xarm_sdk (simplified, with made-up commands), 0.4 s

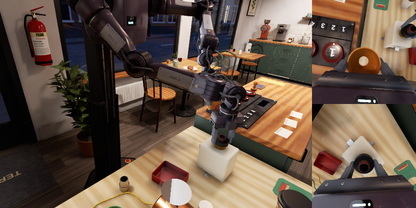R 626 -87 153, 0 0 -100, 80 60 0, 57. L 526 130 218, 38 -8 -92, -19 -98 0, 84. Base. Camera 679 -749 595, -43 79 -44, 86 50 5
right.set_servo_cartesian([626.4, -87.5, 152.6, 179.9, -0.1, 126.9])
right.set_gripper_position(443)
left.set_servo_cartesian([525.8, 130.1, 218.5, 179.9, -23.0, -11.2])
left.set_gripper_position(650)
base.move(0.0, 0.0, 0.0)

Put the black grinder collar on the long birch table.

right.set_servo_cartesian([625.9, -86.8, 154.1, 179.9, -0.1, 177.4])
right.set_gripper_position(367)
left.set_servo_cartesian([525.5, 130.3, 218.7, 179.9, -23.1, -11.2])
left.set_gripper_position(604)
